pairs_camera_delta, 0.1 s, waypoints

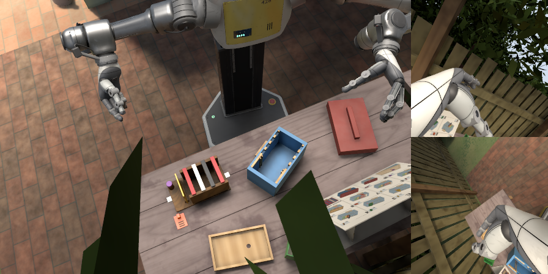R -247 -67 1011, 51 81 -28, -35 49 79, 8, tips 16 34 134, 17 67 135, 7 47 81, -11 43 72. L 413 -95 901, -70 71 8, -58 -63 52, 104, tips 9 10 133, 25 -112 135, 6 -113 135, -11 -113 131. Base. Camera 1405, -11 -43 -90

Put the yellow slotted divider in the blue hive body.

R: position x=+13 y=+60 z=+51 rotation rx=+15.4 ry=+27.5 rz=-5.1 grip=-1 thumb thumb_x=+0 thumb_y=+0 thumb_z=+0 index index_x=-1 index_y=+1 index_z=+0 middle middle_x=+0 middle_y=+0 middle_z=+0 ring ring_x=+1 ring_y=+0 ring_z=+0 | L: position x=+0 y=-1 z=+0 rotation rx=-0.1 ry=+0.0 rz=+0.0 | base forward=+0 left=+0 turn_left=+0.1
